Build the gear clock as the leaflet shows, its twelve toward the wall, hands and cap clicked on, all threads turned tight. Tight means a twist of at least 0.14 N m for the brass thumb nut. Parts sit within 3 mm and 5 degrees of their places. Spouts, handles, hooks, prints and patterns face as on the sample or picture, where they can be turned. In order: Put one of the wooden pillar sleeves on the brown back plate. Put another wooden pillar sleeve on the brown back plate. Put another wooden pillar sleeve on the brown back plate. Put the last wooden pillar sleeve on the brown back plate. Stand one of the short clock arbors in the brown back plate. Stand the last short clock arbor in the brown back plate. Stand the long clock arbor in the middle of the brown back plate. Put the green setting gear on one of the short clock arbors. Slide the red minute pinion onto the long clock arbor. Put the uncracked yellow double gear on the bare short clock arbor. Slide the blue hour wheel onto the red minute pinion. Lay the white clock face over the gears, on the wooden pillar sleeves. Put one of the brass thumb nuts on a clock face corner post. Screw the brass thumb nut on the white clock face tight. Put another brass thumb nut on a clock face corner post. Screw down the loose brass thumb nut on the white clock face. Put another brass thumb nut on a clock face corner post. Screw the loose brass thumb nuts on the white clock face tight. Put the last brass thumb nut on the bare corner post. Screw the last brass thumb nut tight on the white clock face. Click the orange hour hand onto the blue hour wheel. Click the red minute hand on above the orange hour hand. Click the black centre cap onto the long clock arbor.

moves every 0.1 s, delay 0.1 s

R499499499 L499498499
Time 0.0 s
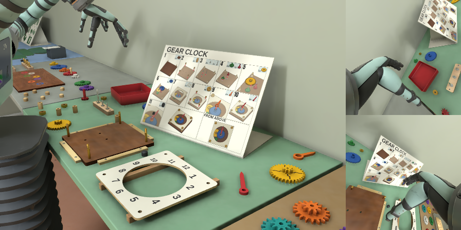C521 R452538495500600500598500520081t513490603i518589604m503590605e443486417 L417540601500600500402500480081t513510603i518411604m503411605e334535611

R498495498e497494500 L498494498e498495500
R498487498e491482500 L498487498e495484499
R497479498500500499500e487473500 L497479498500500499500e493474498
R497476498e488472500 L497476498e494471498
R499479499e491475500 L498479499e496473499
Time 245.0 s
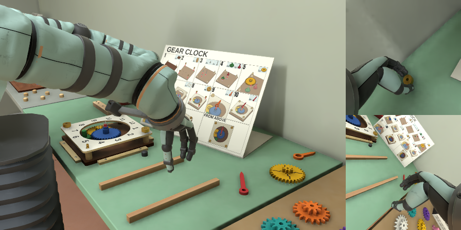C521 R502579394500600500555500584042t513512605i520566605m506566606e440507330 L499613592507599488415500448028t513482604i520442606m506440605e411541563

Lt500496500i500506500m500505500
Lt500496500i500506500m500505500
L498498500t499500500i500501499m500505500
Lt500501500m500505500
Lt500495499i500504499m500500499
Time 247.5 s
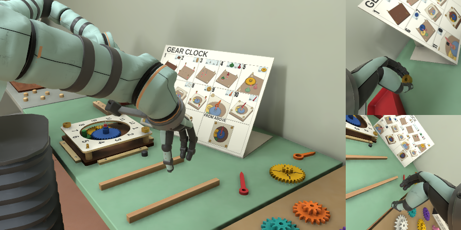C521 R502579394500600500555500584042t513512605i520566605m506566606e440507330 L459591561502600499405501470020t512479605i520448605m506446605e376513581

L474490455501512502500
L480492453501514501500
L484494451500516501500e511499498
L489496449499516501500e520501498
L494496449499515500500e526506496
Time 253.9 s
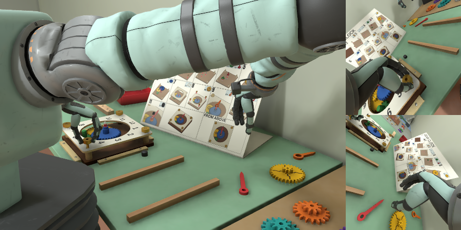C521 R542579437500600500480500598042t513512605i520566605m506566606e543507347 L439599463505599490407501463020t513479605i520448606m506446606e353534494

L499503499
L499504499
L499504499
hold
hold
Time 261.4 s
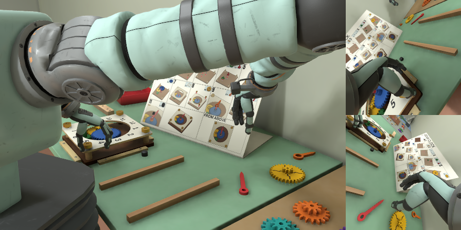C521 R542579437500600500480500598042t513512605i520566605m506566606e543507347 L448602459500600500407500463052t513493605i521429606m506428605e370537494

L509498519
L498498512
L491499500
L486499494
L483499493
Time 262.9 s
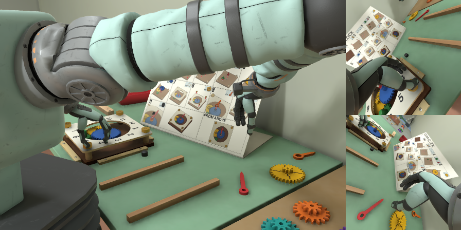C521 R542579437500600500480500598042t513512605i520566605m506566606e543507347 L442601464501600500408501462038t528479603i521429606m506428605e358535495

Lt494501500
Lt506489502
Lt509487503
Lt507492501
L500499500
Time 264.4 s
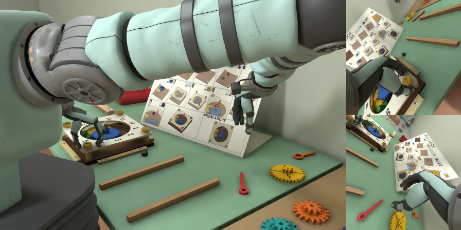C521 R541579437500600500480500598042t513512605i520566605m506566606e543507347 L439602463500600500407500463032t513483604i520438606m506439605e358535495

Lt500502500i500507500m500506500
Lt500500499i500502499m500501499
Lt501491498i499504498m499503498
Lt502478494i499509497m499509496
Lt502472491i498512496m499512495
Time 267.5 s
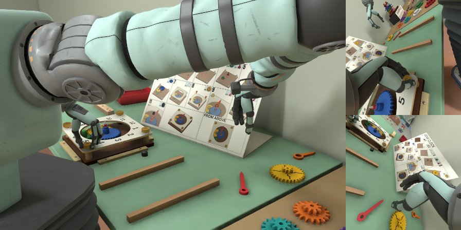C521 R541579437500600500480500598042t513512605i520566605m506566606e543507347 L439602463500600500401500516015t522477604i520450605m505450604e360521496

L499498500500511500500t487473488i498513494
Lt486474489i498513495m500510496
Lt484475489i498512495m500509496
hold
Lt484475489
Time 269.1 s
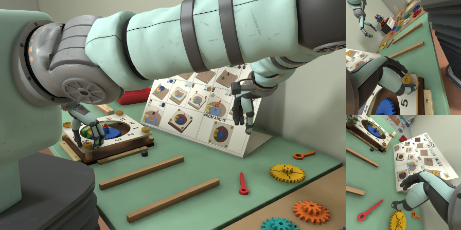C521 R542579437500600500480500598042t513512605i520566605m506566606e543507347 L439603463500600499405500532038t517488604i520437605m504438605e365514496

Lt499498500m501497500
L498499499500499500500
L498498499500492500500m500499500
L499498499500485500500
L498498500501483500500
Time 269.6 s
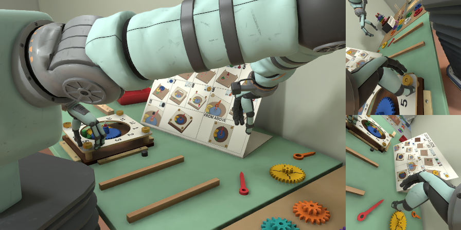C521 R542579437500600500480500598042t513512605i520566605m506566606e543507347 L439603463500600499404500527041t513488604i520435605m506434605e363516496

L498498500501482500500
L499499500500482499500
L499499500500482499500
L499499500500482500500
L499499499500482500500
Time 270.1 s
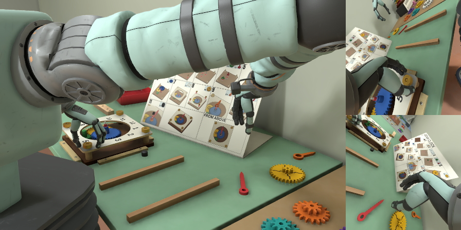C521 R541579437500600500480500598042t513512605i520566605m506566606e543507347 L439602463500600500401500489041t513488604i520434605m505434605e356531495

L499498499500482500500
L499498499500483499500
L499499500501490499500
L499499500501497500500
L499499499
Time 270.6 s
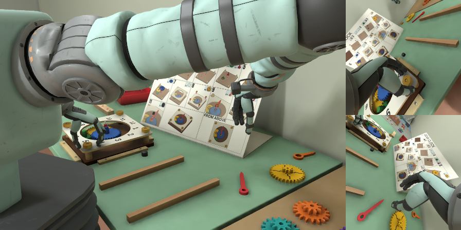C521 R541579437500600500480500598042t513512605i520566605m506566606e543507347 L439602463500600500407500463041t513488604i520434605m505434605e357537494

hold
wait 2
L498499500
L497499500
hold
L498499499
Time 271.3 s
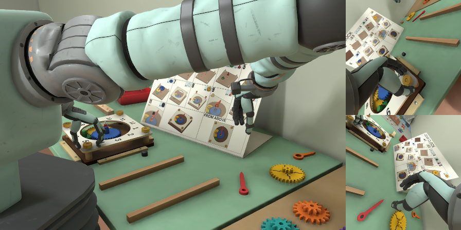C521 R541579437500600500480500598042t513512605i520566605m506566606e543507347 L439602463500600500407500463041t513488604i520434605m505434605e357537494

hold
hold
L498498500t500496500i500504500m500503500
Lt500491500i500509500m500509500
Lt500488500i500512500m500512500
Lt500489500i500511500m500512500
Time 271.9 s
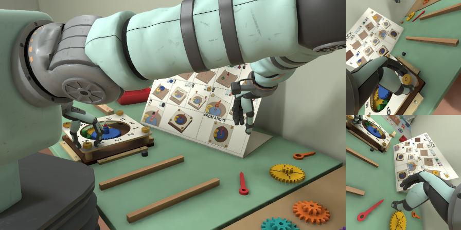C521 R541579437500600500480500598042t513512605i520566605m506566606e543507347 L439602463500600500407500464026t513480604i520442606m505441605e357537494

Lt500495500i500506500m500505500
Lt500499499i500502499m500500499
Lt501487496i499507497m500505497
Lt502475491i498513495m499511495
Lt503468487i497516494m499514494
hold
Li497517494m500514494
Lt504472489i498516495m500512495
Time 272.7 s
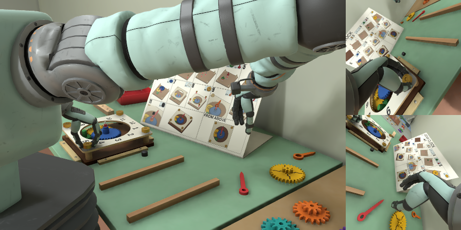C521 R541579437500600500480500598042t513512605i520566605m506566606e543507347 L438602463500600500407500464018t512477604i519446605m505447605e357537494

Lt504478492i499513496m500509496
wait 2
L499499499500508500500
L499499499500515500500
L499499500500517500500t503476491m500510496
L499499499500518500500i497513495
L499498499500518500500t501475490i497514495e503480502
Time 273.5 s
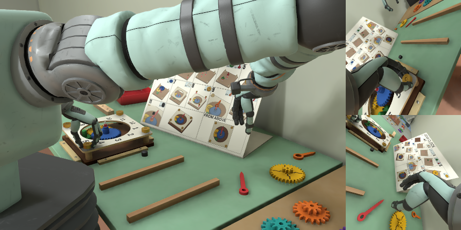C521 R541579437500600500480500598042t513512605i520566605m506566606e543507347 L438602463500600500401500485018t515477604i520447605m505448604e355531495

L499498499500518500500t500473489i498516494m500510496
L499499499499518500500t499470487i498518493m500511495
L499499498499519500500
L499498497500519500500t496471487
L499498498500517500500t494471487
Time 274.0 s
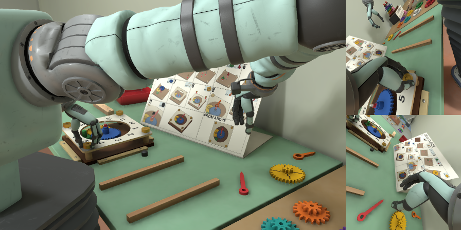C521 R541579437500600500480500598042t513512605i520566605m506566606e543507347 L439603463500600500402500519016t520476604i519446606m504450604e360519496

L498498498500510500500
L498498498501504500500t491472487m501508496
hold
Lt489472487i498519492
L498498497500502500500
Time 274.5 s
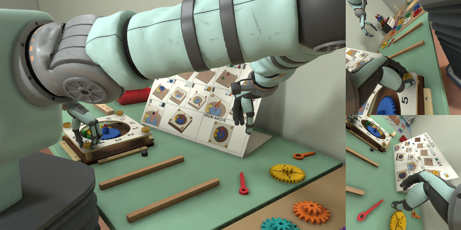C521 R541579437500600500480500598042t513512605i520566605m506566606e543507347 L439603464500600500405500531015t522475604i519445606m504450604e363515496

L498498496500507500500t488472487
L499498496499513500500
L499498496499515500500t486472487
L499499496501515500500
L499498497501515500500
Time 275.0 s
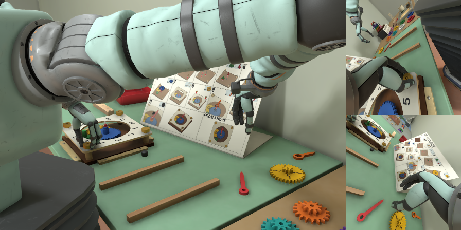C521 R541579437500600500480500598042t513512605i520566605m506566606e543507347 L439603464501600499412501547016t521475604i518445605m504450604e378501492

L498498497501516500500t484471486i499519493
L498498498501516501500
L498498498500515501500
L497498497500511501500
hold
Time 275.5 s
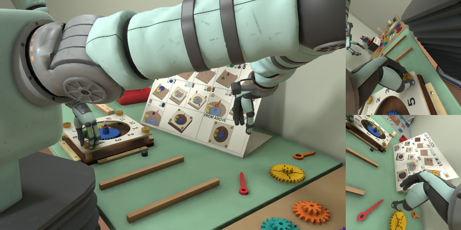C521 R542579437500600500480500598042t513512605i520566605m506566606e543507347 L439602464500600500426500568016t521475604i518445605m504450604e396491484

L498498497500502500500
hold
L498498497500503500500
L498498497500509500500e508501496
L498498497500516500500e512501494
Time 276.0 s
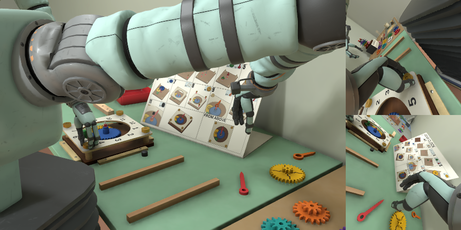C521 R541579437500600500480500598042t513512605i520566605m506566606e543507347 L439602464500600500429500570015t522475604i518445605m504450604e397491483

L498498497500519500500e512501494
L498498497500519500500e509502496
L497498496500513500500m501507497
hold
hold
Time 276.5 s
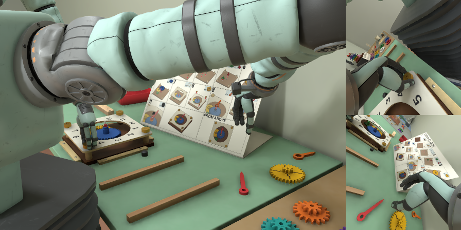C521 R542579437500600500480500598042t513512605i520566605m506566606e542507347 L439602464500600499448501586016t521476604i518444606m505450604e400492482

hold
Lt490477491i499516495m500506497
L498500497t495492498i500505499m500502499e499503502
Lt500501500i500499500m500499500
Lt498501500m500498500
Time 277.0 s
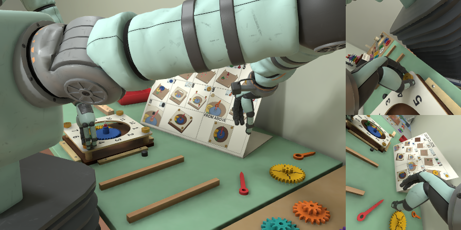C521 R542579437500600500480500598042t513512605i520566605m506566606e542507347 L439603464500600500449501586017t523477604i519444606m504450604e399492482

Lt497501500i500498500m501497501
Lt496502500i500498500m501496501
L497499498t495506500i500495500m501490501
L496497499t492511501i500491500m501482501
L494487504t492509501i501493500m501482500e490492502
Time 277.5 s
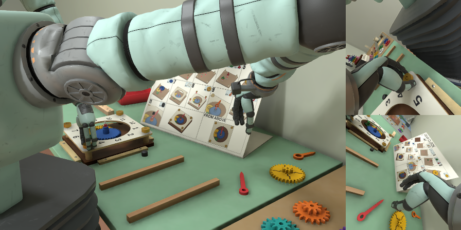C521 R542579437500600500480500598042t513512605i520566605m506566606e542507347 L439602463500600499450501586027t520481604i519440606m505444605e399492482

L492477510500499500500t494505500m501492500e481485503
L489481514500494500500t497501500m500499500e478489505
L489490516500489500500i501500499m500503500e474496509
L491495513500485500500t499499500e473502511
L493497509500483501500e475502509
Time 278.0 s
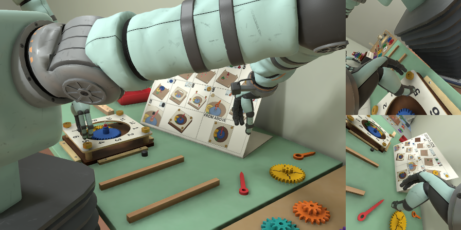C521 R541579437500600500480500598042t513512605i520566605m506566606e543507347 L434595470500600500440501580041t514488604i520434605m505434605e385488486

L494497508500482500500e478502507
L493497508500482500500
L492497509500482500500
L492498510500482500500
L491498511501482500500
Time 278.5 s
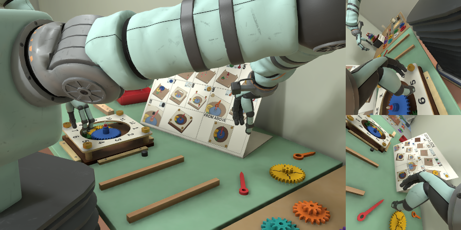C521 R542579437500600500480500598042t513512605i520566605m506566606e543507347 L431594474500600499418500557040t513487604i520434605m505434605e375488488

L490498512501482500500
L490498513500482500500
L490499514500482500500
L490499514500482500500
L489498514500482500500
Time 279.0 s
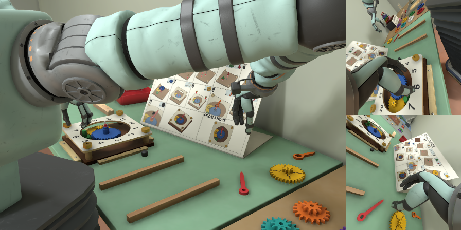C521 R541579437500600500480500598042t513512605i520566605m506566606e543507347 L426594482500600500402500522040t513487604i520434605m505434605e358492490

L489498514500483500500
L490499513500483500500
L491499512501482500500
L492499511501482500500
L492500510500482499500
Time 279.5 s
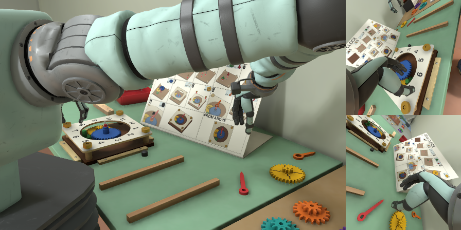C521 R541579437500600500480500598042t513512605i520566605m506566606e543507347 L421594489499600500400499491040t513487604i520434605m505434605e347497489

L493500509500482499500
L493500508500482500500
L494500507500482500500
L495500507501482500500
L494501508501483500500
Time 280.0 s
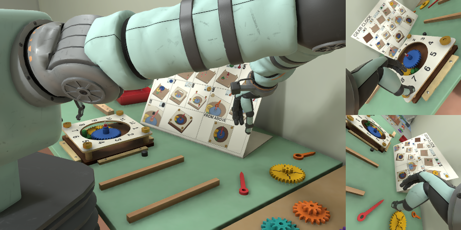C521 R541579437500600500480500598042t513512605i520566605m506566606e543507347 L417595495500600499411500454040t513487604i520434605m505434605e337506488

L490506513500488500500
L487512518500494500500
L490515514
L494516507
L497510502
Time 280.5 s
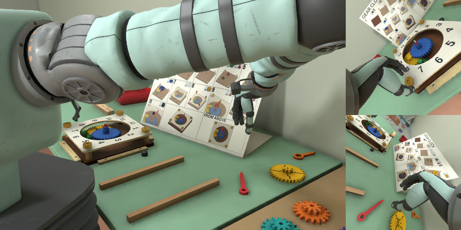C521 R541579437500600500480500598042t513512605i520566605m506566606e543507347 L412601502500600500420500441040t513487604i520434605m505434605e335512488

L499502499
hold
hold
hold
hold
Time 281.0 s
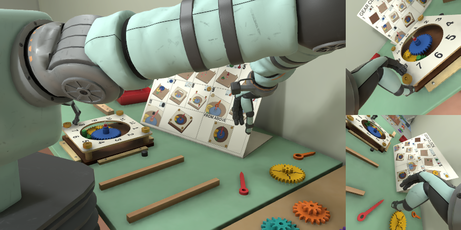C521 R541579437500600500480500598042t513512605i520566605m506566606e543507347 L412603502500600500419500441040t513487604i520434605m505434605e334513488

L500499500t500495500i500505500m500505500
Lt500489500i500511500m500511500
L500498499t500489500i500511500m500512500
Lt500490500i500510500m500510500
Lt500495499i499501500m500501499
Lt502483494i498504498m500505497
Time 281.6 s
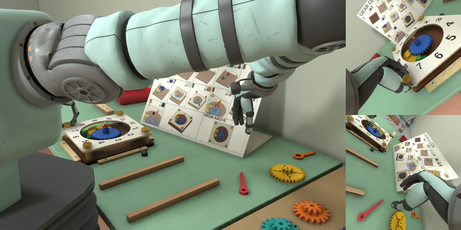C521 R541579437500600500480500598042t513512605i520566605m506566606e543507347 L412602502500600500419500441021t513479605i520445605m505445606e335513489

Lt503472488i498510496m499510494
Lt503472488i498512496m499511495
Lt503471487i498515495m499514494
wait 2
Lt502471487
hold
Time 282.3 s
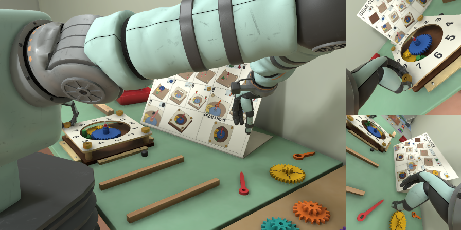C521 R541579437500600500480500598042t513512605i520566605m506566606e543507347 L412603502500600500419500441018t513476604i519446605m504447604e335513489

hold
L500498500500507499500
L500498500500514499500
L500498500501517500500
L500498500501517500500
L501498499500517500500
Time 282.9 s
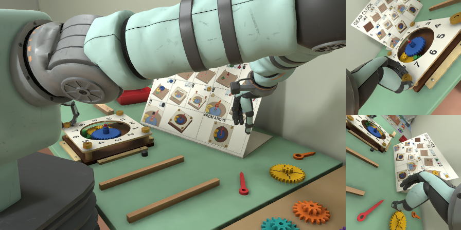C521 R541579437500600500480500598042t513512605i520566605m506566606e543507347 L412603502500600500409500458017t516476604i519445605m504448604e335510488

L501498499500517500500t497471487m501511495
L501498499500518500500
L500498499500517500500
L500498499500510500500t494471487i499516494m500510496
hold
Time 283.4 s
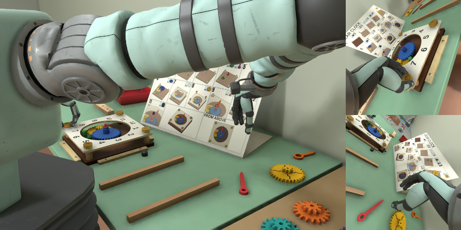C521 R541579437500600500480500598042t513512605i520566605m506566606e543507347 L412603502500600500401500487017t518476604i519445605m504449604e344502490

hold
L500499499500501500500t497478492i499512496m500507497
Lt497492498i500504499m500502499
Lt500501500i500499500m500499500
L500499498t499501500i500499500
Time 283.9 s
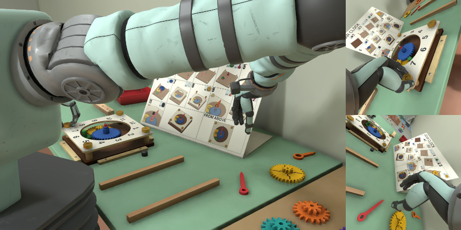C521 R541579437500600500480500598042t513512605i520566605m506566606e543507347 L412603502500600500401500488018t519477604i519444605m504449604e345501490

Lt498501500i500498500m500498500
Lt498502500i500498500m500497500
Lt497506500i500495500m500492500
L500497500t495510500i500491500m501486501
L502487501t495507500i500494500m501489501
L505476503m501494501
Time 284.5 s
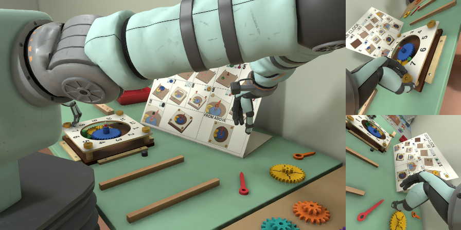C521 R541579437500600500480500598042t513512605i520566605m506566606e543507347 L412602502500600499401500488036t516485604i519436605m504437605e346499490

L513476508500497500500i501499500
L521481513500493500500t499500500
L522488514500489500500
L520494513501485500500
L521497515501484500500
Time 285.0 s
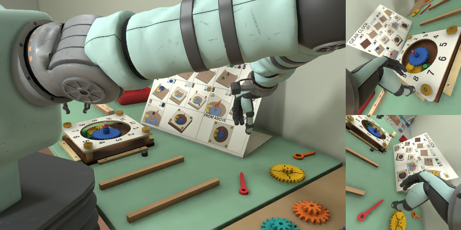C521 R542579437500600500480500598042t513512605i520566605m506566606e543507347 L422592508500600499403500476041t513487604i520434605m505434605e354493490

L524498517500484500500
L528499518500483500500e526509505
L530500518501483499500e529509504
L527501517501484499500e526512504
L523502515501484500500e524510502
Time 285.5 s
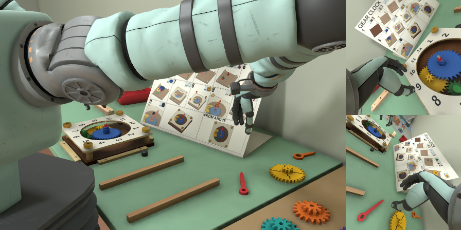C521 R541579437500600500480500598042t513512605i520566605m506566606e543507347 L437593519500600500416500446041t513487604i520434605m505434605e368497492

L519503513500483500500e522511502
L516505511500484499500e521513501
L518508512501491499500e522516501
L519514513501497500500e518523502
L513517509e512526503
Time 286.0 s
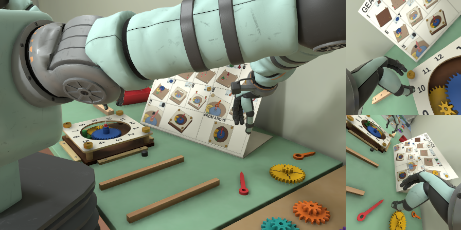C521 R541579437500600500480500598042t513512605i520566605m506566606e543507347 L448597526500600499431500427041t513487604i520434605m505434605e379505493

L505516504e505519502
L500508501e503510501
L498502499e500503500
hold
hold
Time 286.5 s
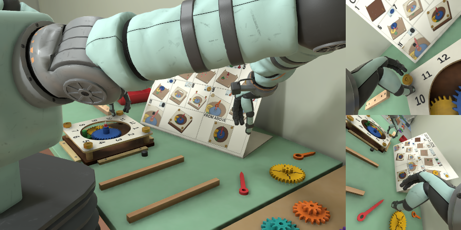C521 R541579437500600500480500598042t513512605i520566605m506566606e543507347 L451602528500600500431500427041t513487604i520434605m505434605e381510494

Lt500497500i500503500m501503500
L500499499t500491500i500508500m501508500
Lt500488500i500512500m500512500
Lt500489500i500512500m500512500
Lt500498499i499501499m500501499
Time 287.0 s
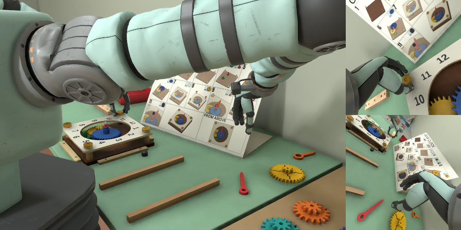C521 R542579437500600500480500598042t513512605i520566605m506566606e543507347 L451603528500600500431500427027t513480604i520441605m506441605e381510494

Lt501488496i499502498m500502497
Lt502477491i498508497m499508495
Lt503472488i498512496m499512495
Lt503473489
Lt503472488i498514495m500513495
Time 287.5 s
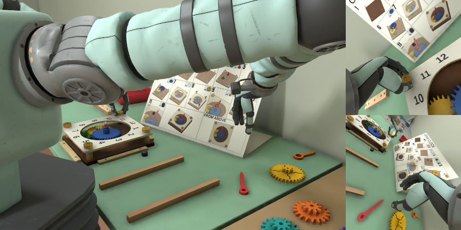C521 R541579437500600500480500598042t513512605i520566605m506566606e543507347 L451603528500600500431500428018t513476604i519446604m505446604e381510494

hold
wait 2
L499497500501507500500
L499497500500514500500e500499500
L499498500500517500500
L499498499500517499500e505496498
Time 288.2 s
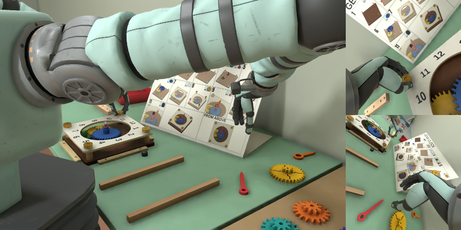C521 R541579437500600500480500598042t513512605i520566605m506566606e543507347 L451603528499600500422499438018t515477604i519446604m506447604e380510494

L500498499500517499500e487513504
L500498499501517500500
L499497499500518500500t497471488i499513496m499510496
L499497499500517499500
L499497498500510499500t493471487m500508496
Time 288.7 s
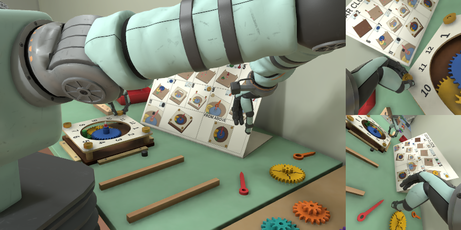C521 R541579437500600500480500598042t513512605i520566605m506566606e543507347 L451603529500600500405500468016t521476604i519445605m504449604e371521496

hold
Lt491473488i498515494m501508496
hold
Lt496480492i499512496m500507497
L500498498t497493498i500504499m500502499
Lt500501500i501499500m500499500
Lt499501500i500498500m500498500
